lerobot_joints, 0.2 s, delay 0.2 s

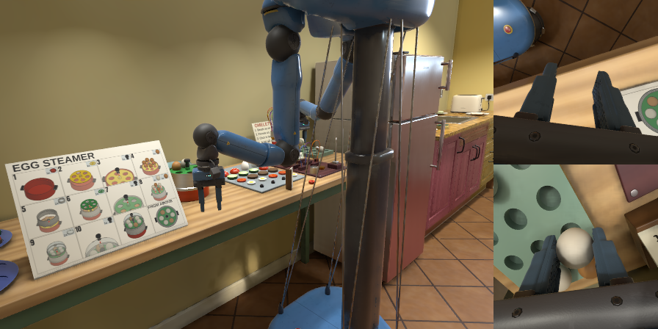R joints 27 37 62 0 -98 -8, 587 -472 89, 1 0 -100, 32 95 0, 37. L joints 82 -7 121 0 -114 -112, 121 514 82, 0 1 -100, 50 86 1, 41. Torso joints 787. Base. Camera -654 998 446, 75 -62 -25, -64 -76 -5
{"right_j1.pos": 26.8, "right_j2.pos": 36.7, "right_j3.pos": 61.9, "right_j4.pos": 0.0, "right_j5.pos": -98.2, "right_j6.pos": -8.3, "right_grip.pos": 40, "left_j1.pos": 82.3, "left_j2.pos": -6.5, "left_j3.pos": 121.1, "left_j4.pos": 0.1, "left_j5.pos": -114.1, "left_j6.pos": -112.4, "left_grip.pos": 44, "t1.pos": 787.4, "forward.pos": 0.0, "left.pos": 0.0, "turn_left.pos": 0.0}

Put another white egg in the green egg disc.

{"right_j1.pos": 22.9, "right_j2.pos": 24.1, "right_j3.pos": 93.2, "right_j4.pos": 0.5, "right_j5.pos": -114.5, "right_j6.pos": 0.6, "right_grip.pos": 35, "left_j1.pos": 82.4, "left_j2.pos": -6.6, "left_j3.pos": 121.1, "left_j4.pos": 0.2, "left_j5.pos": -114.1, "left_j6.pos": -112.5, "left_grip.pos": 44, "t1.pos": 787.4, "forward.pos": 0.0, "left.pos": -0.1, "turn_left.pos": 0.0}
